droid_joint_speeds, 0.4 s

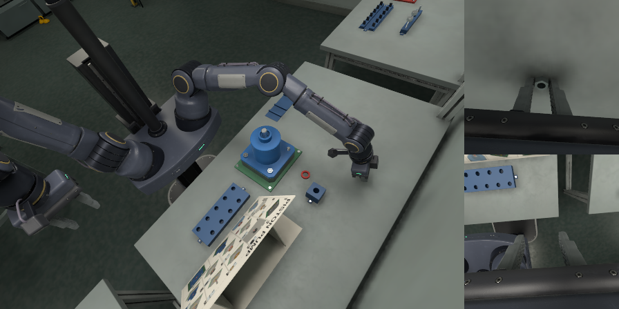R joints 2 -12 2 97 -20 95 -1, 302 -319 1203, 0 0 -100, 0 -100 0, 50. L joints 15 76 10 33 -37 50 -162, 742 347 815, 32 10 -94, -29 96 0, 24. Torso joints 539. Base. Camera 733 -143 1649, -46 28 -84, 74 65 -19

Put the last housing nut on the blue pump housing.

[0.00, 0.00, 0.00, 0.00, 0.00, 0.00, 0.00, 0.54, -0.04, -0.10, -0.08, 0.16, -0.02, -0.03, 0.27, 0.93, 0.000, 0.000, 0.000, 0.000]
